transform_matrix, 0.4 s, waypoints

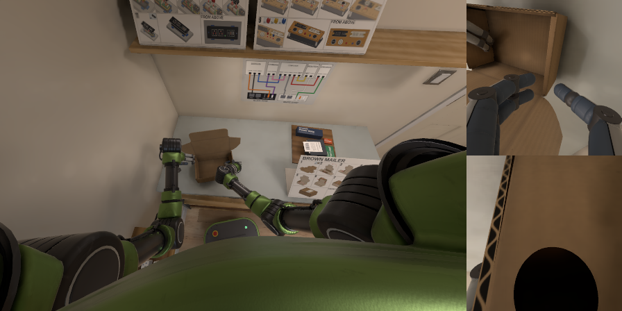R 525 -82 30, 62 -1 -78, 2 100 0, 17, tips 0 -16 143, 12 19 145, -12 16 145. L 520 170 150, 13 -37 -92, 1 93 -37, 24, tips 0 21 145, 12 -20 146, -12 -20 146. Base. Camera 96 -11 965, 46 -9 -89, -18 -98 0
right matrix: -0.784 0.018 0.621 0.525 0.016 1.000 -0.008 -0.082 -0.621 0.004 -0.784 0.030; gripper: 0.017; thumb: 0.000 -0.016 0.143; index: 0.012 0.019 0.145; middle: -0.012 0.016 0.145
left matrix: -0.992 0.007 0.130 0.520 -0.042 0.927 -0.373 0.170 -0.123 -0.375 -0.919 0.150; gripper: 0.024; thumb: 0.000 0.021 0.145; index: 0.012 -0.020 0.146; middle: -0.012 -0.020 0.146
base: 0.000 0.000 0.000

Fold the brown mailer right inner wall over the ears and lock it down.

right matrix: -0.784 0.018 0.621 0.522 0.014 1.000 -0.011 -0.084 -0.621 0.000 -0.784 0.027; gripper: 0.000; thumb: 0.000 -0.006 0.140; index: 0.012 0.009 0.143; middle: -0.012 0.006 0.143
left matrix: -0.996 -0.022 0.083 0.518 -0.051 0.927 -0.371 0.171 -0.069 -0.374 -0.925 0.156; index: 0.012 -0.020 0.147; middle: -0.012 -0.020 0.147
